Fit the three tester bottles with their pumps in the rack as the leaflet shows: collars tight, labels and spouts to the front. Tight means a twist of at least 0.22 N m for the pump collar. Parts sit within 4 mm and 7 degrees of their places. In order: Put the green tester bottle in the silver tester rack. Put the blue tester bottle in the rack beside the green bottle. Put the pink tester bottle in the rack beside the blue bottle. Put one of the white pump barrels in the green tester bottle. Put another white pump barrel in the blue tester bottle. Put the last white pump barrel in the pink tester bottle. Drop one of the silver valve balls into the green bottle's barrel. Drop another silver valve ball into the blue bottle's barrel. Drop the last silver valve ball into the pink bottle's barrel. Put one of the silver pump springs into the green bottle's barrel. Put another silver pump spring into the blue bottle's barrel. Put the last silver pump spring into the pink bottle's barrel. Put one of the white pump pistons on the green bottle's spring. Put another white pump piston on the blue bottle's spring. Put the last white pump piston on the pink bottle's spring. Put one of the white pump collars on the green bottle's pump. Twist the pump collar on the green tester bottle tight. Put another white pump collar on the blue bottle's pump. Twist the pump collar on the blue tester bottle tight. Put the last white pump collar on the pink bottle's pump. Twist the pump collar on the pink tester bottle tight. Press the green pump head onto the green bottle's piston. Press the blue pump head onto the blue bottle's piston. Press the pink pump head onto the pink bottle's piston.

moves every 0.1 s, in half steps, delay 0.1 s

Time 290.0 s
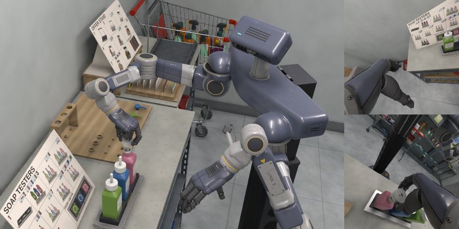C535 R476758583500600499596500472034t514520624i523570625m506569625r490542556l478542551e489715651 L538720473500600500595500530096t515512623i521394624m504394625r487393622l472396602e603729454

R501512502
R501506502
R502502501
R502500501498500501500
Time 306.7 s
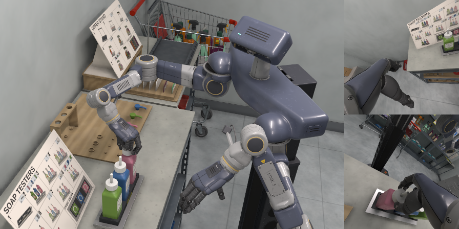C535 R477768583500600501592500461038t515519625i524571625m506572625r490540566l478539559e490718654 L538720473500600500595500530096t515512623i521394624m504394625r487393622l472396602e603729454

R501500502499596502500t502517496i499493498m500490497r500500497l501501497
R501500504500608500500t502517496i499492498m499489497r500500497e553496587
R501500504498610501500l500500498e554476578
R501500502498602501500r500500497l500500498
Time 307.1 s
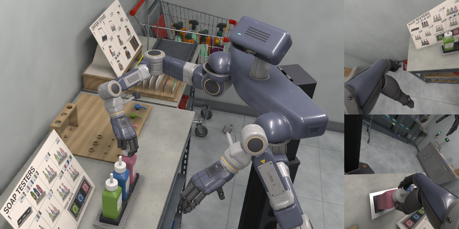C535 R477768583500600501549501413035t515521624i524570625m506572625r490540562l479540556e499718670 L538720473500600500595500530096t515512623i521394624m504394625r487393622l472396602e603729454

R502500501498592501500
R500500500498582501500m500490497r500501497l500501498e528422523
R502498501500572500500e513416502
R502500501500566500500l500501498e506456500
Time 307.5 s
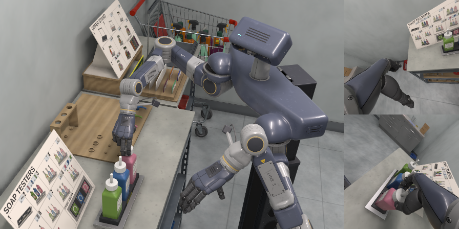C535 R476769583500600500479500402035t515521624i524570625m506571625r491540559l479540554e508707680 L538720473500600500595500530096t515512623i521394624m504394625r487393622l472396602e603729454

R502500501500564500500r499501498l500501498e498496499
R502500501500566500500
R501500502500568500500
R501500502500570500500r500502499
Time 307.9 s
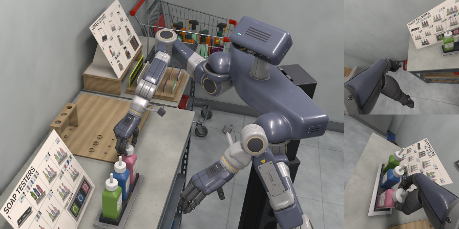C535 R477769583500600500435500424035t515521624i524570625m506571625r490542556l478542551e507701679 L538720473500600500595500530096t515512623i521394624m504394625r487393622l472396602e603729454

R500500500500580500500
R500500500500592500500e440508424
R501500502500602500500
R501500502500608500500e441510384
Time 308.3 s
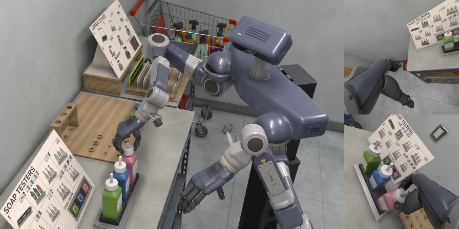C535 R476769583500600500403500475035t515521624i524570625m506571625r490543556l478542551e498703668 L538720473500600500595500530096t515512623i521394624m504394625r487393622l472396602e603729454

R502500501502610499500e452504379
R503502503504612499500e469462382
R505502503502612499500e491420384
R503500503502612499500e504426399
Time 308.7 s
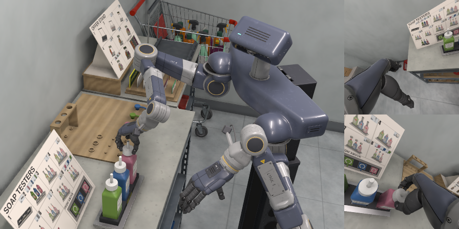C535 R476769583500600500416500554035t515521624i524570625m506571625r490543556l478542551e488701643 L538720473500600500595500530096t515512623i521394624m504394625r487393622l472396602e603729454

R503500503499600498500e504464430
R503500503499576498500e504484457
R501500504500546500500e505486474
R501500502500520500500
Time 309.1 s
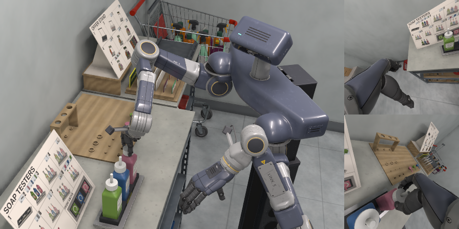C535 R477769583500600500474500597035t515521624i524570625m506571625r490543556l478542551e489690627 L538721473500600500595500530096t515512623i521394624m504394625r487393622l472396602e603729454

hold
hold
hold
R501500504498498501500t501510498i499496499m500494498
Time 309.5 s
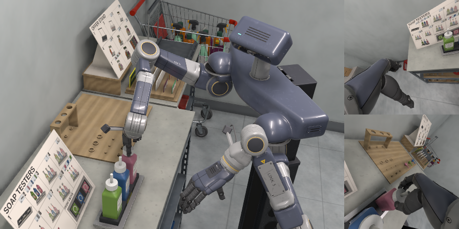C535 R476769583500600501483499599035t515521624i524570625m506571625r490543556l478542551e489689625 L538720473500600500595500530096t515512623i521394624m504394625r487393622l472396602e603729454

R501500504498492501500t500501500i500499500m500499500
R502500501500476500500t500499500i500501500m500501500
R502500501500454500500t500498500i500503500m500503500e505484511
R501498502500426500500t499497500i500504500m500504500
